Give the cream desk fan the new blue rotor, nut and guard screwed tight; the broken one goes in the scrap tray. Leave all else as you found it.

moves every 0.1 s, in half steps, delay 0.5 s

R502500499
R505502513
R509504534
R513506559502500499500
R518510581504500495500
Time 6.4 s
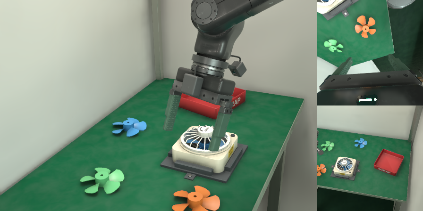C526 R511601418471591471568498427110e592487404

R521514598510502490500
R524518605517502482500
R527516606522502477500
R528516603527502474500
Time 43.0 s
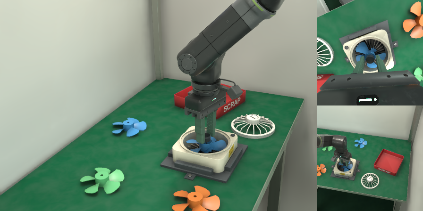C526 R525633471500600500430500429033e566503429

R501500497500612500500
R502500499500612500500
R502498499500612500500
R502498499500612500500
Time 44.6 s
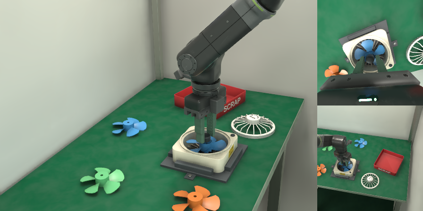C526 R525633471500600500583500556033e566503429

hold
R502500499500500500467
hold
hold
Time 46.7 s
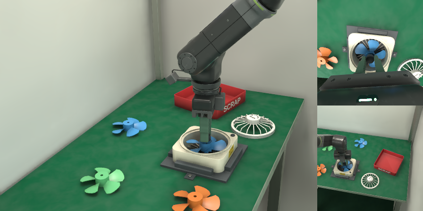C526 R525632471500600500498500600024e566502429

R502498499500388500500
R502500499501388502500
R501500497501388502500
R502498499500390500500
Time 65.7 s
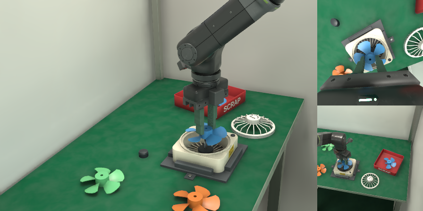C526 R525627471500600500577500564031e569500427

R501510497500536500500
R501510497500536500500
R502508499500536500500
R502508499500538500500
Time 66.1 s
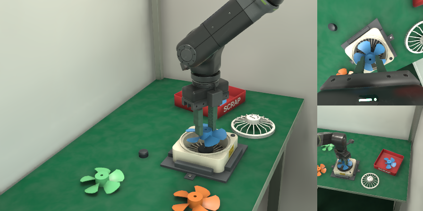C526 R525629472499600500589501546031e568501428

R500510500500538500500
R502510499500536500500
R502510499500536500500
R502510499500534500500
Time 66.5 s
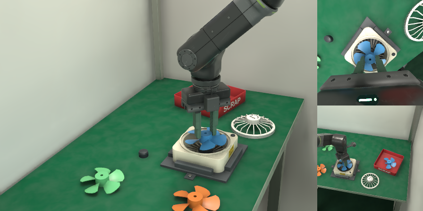C526 R525631471500600500598500520031e567502428

R502508499500520500500
R502508499
R502510499
R502510499
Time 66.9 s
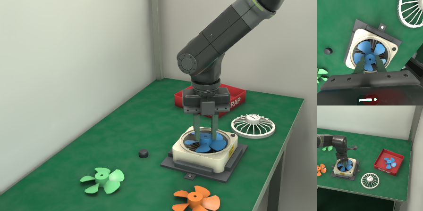C526 R525633471500600500600500495031e565503429

hold
hold
R501500497500502500513
hold
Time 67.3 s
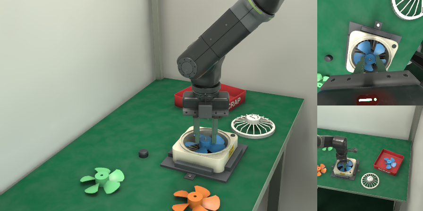C526 R525636471500600500599500486031e564504430

hold
hold
hold
hold
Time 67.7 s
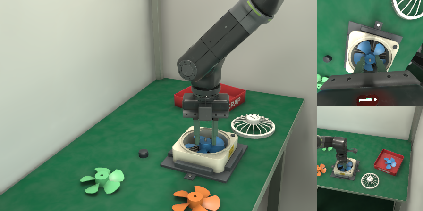C526 R525636471500600500599500486031e564504430

R500476500501486502500
R494456501501466502500
R474452503500434500500
R452462503500404500500
R438476506500390500500
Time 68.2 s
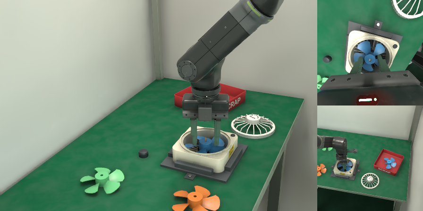C526 R525637471500600500599500485044e564504430

R433488506502388499500
R430494506502388499500
R430496506500388500500
R431500507500388500500
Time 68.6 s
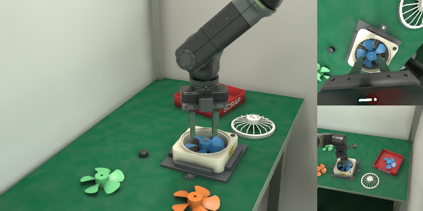C526 R519628472499600500595501532044e566502428

R431504507501386502500
R433512506501386502500
R439522505500388500500
R450538504500388500500
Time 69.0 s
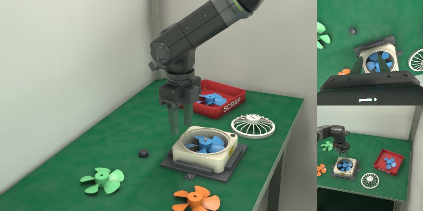C526 R506626473500600500549500587044e558507428

R465550503501392502500
R483546502501412502500
R496536500501438502500
R500518500501466502500
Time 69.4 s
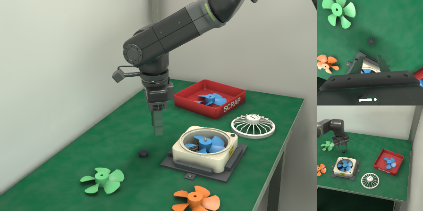C526 R489629475500600500457500590044e549516430

hold
hold
hold
R502502499
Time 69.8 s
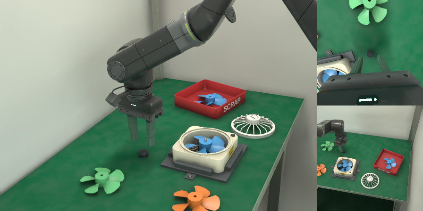C526 R484638476500600500413500549044e543523432

R504506498
R504510500
R503510501
R502510499
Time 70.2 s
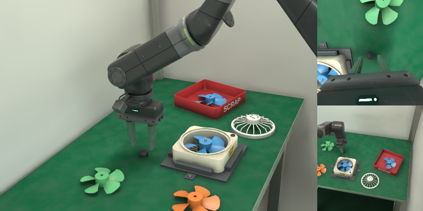C526 R484640476499600500409499541044e542523432

R502508499
R502508499
R502508499
R502510499
